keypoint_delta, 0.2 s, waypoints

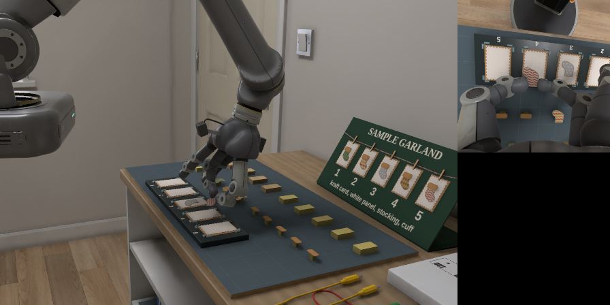R -20 369 979, -32 94 -7, -45 -9 89, 13, tips 0 -21 158, 30 116 164, 0 16 160, -30 115 165. Base. Camera 427, 1 26 96, 100 -2 0

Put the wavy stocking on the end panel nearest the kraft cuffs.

R507501448498500504502501496t500501500i500497501m500497499r500500500 B500500500
